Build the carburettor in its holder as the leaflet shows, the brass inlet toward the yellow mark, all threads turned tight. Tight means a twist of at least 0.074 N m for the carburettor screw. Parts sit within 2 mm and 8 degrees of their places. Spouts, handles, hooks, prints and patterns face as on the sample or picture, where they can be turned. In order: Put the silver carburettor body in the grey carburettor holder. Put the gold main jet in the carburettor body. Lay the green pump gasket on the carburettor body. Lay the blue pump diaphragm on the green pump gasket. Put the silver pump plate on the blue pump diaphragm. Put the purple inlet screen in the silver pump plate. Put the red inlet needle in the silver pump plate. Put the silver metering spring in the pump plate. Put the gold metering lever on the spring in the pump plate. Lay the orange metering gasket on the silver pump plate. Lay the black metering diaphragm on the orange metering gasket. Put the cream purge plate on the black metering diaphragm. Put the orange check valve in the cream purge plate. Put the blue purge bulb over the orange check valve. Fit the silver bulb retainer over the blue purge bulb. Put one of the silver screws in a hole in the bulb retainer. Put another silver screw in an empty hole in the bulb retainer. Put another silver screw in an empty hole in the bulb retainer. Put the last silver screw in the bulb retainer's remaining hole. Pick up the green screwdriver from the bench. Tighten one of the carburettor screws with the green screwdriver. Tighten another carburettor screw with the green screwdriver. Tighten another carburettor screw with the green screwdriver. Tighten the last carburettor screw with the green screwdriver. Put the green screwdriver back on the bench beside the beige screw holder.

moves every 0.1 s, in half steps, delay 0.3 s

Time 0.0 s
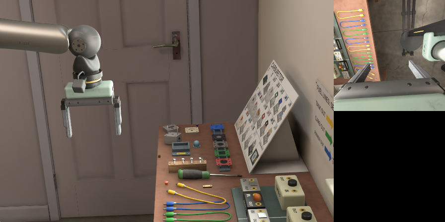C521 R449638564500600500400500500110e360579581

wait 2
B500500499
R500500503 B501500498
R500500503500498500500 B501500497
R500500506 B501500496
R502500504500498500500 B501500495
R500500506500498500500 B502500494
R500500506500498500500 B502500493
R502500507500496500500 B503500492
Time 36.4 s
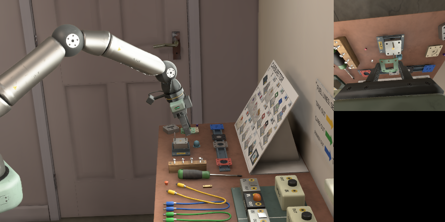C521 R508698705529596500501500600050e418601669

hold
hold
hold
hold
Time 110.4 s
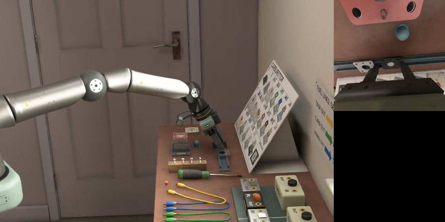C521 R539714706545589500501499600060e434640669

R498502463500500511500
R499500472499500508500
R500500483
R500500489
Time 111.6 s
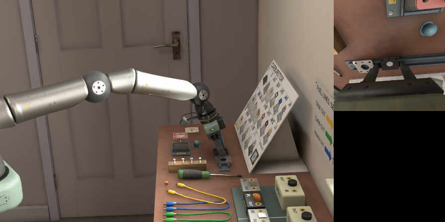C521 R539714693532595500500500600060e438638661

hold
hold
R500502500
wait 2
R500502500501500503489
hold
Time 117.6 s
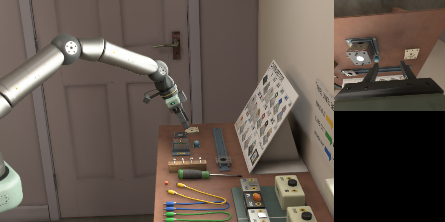C521 R510701729543590500499500600061e413615684

R509518539500498494500
R506508519501500496500
R502502507
hold
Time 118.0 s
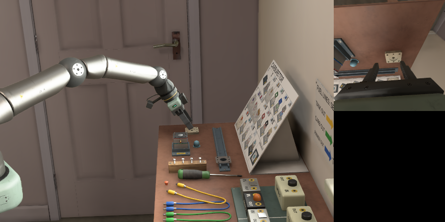C521 R513708745551586501498500600061e415636690

hold
hold
hold
hold
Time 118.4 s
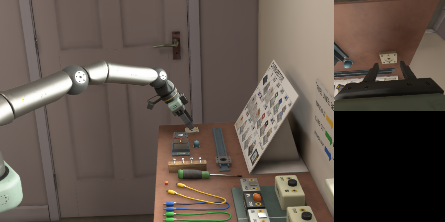C521 R514710748553585502498500600061e416640690

R500514500
R500526500
R500528500
R500520500
R500508500
R500502500
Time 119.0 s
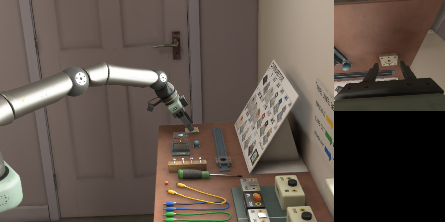C521 R514712748552585502497500600061e416642690

hold
hold
R500500500500500500486
hold
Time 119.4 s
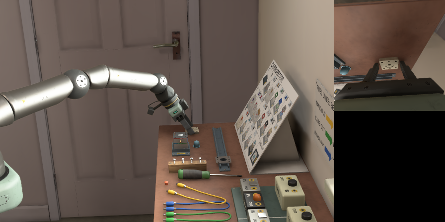C521 R514715748553585502498500600061e416644690

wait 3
R500500500500500500497
R500500500500500500497
R500500500500500500497
hold
R501490498
R499474497
R494458481
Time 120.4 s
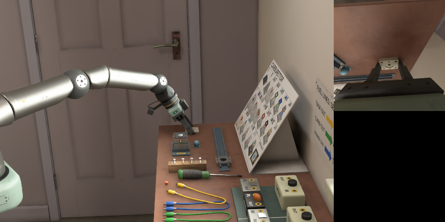C521 R514715748553585502497500600049e416644690

R486454455
R480452431500502500500
R477460417
R474466412498502499500
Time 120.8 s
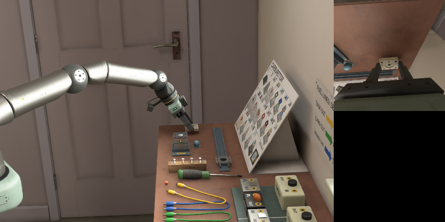C521 R514710746553585502497500600049e415636691

R473468410
R474468412499504502500
R476468413
R480478425
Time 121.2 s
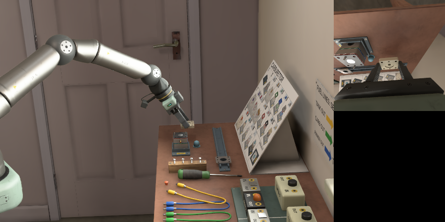C521 R509701729553585501498499600049e407611687

R485500452
R494512476
R499508491
R501500498500502500500
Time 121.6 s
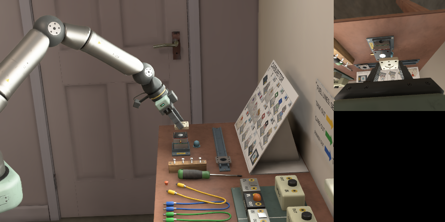C521 R504694713553585501500499600049e403595680

hold
hold
hold
hold
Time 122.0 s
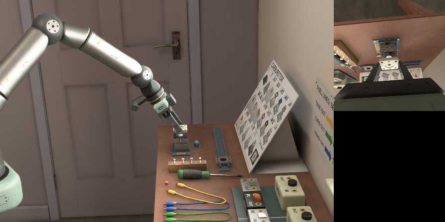C521 R503695708553585500501500600049e402594679

hold
R500510500
R500518500
R500516500
R500512500
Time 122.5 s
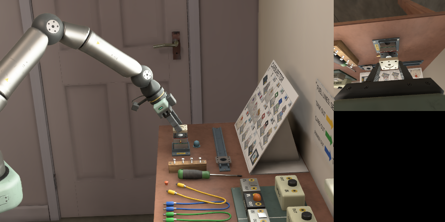C521 R503696708553585500501500600049e402594679

R500512500
R500512500
hold
hold
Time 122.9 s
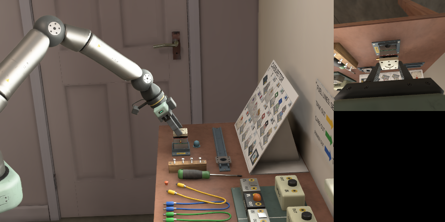C521 R503699708553585500501500600049e403596680

hold
R500500500500500500507
hold
hold
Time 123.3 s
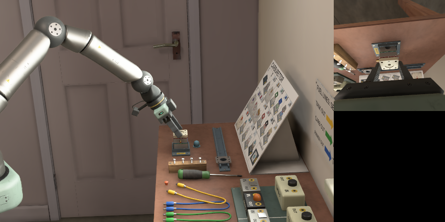C521 R503700708553585500501500600049e404597681

hold
R501482498
R498468489499500502500
R491474459500500511500
R485490429500500519465
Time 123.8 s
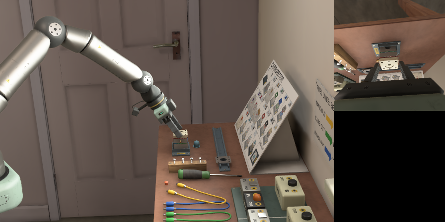C521 R502700708553585500501500600056e404597681

R483506411501500522500
R480516408500498523500
R479520403500500523500
R479520403500500523500
